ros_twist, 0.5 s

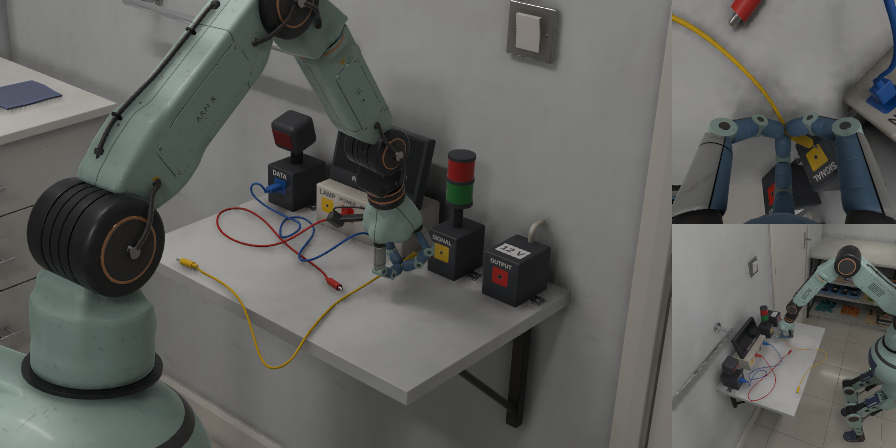R 558 -114 814, 30 -5 -95, 94 -15 31, 4, tips 0 -9 132, 10 6 134, -9 4 133. Base. Camera -916 -806 1666, 79 44 -43, 49 -87 1

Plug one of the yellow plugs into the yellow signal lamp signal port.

twist: {linear: {x: 0.003, y: -0.006, z: -0.005}, angular: {x: 0.01, y: 0.03, z: -0.03}}
gripper: {position: 0.001}
thumb: {thumb_x: 0.000, thumb_y: 0.000, thumb_z: 0.000}
index: {index_x: 0.000, index_y: 0.000, index_z: 0.000}
middle: {middle_x: 0.000, middle_y: 0.000, middle_z: 0.000}
cmd_vel: {linear: {x: 0.000, y: 0.000}, angular: {z: 0.000}}
